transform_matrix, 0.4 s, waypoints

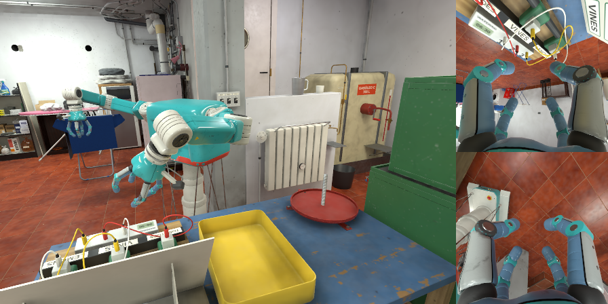R 377 -435 287, 0 0 -100, -54 -84 0, 48, tips 0 -31 123, 31 0 123, 0 30 123, -30 0 123. L 582 427 287, 24 -58 -78, 43 78 -45, 66, tips 0 40 124, 39 0 123, 0 -40 123, -40 0 124. Base. Camera 877 995 569, -74 -61 -30, -63 78 -3
right matrix: 0.843 -0.537 0.003 0.377 -0.537 -0.843 -0.003 -0.435 0.004 0.001 -1.000 0.287; gripper: 0.048; thumb: 0.000 -0.031 0.123; index: 0.031 0.000 0.123; middle: 0.000 0.030 0.123; ring: -0.030 0.000 0.123
left matrix: -0.869 0.435 0.238 0.582 0.233 0.782 -0.578 0.427 -0.437 -0.447 -0.781 0.287; gripper: 0.066; thumb: 0.000 0.040 0.124; index: 0.039 0.000 0.123; middle: 0.000 -0.040 0.123; ring: -0.040 0.000 0.124
base: 0.000 0.000 0.000

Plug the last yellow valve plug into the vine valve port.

right matrix: 0.843 -0.537 0.004 0.378 -0.537 -0.843 -0.002 -0.435 0.005 0.000 -1.000 0.288; thumb: 0.000 -0.030 0.123; index: 0.030 0.000 0.123; middle: 0.000 0.031 0.123; ring: -0.030 0.000 0.124
left matrix: -0.866 0.438 0.243 0.584 0.236 0.784 -0.574 0.427 -0.442 -0.440 -0.782 0.291; thumb: 0.000 0.040 0.123; index: 0.040 0.000 0.123
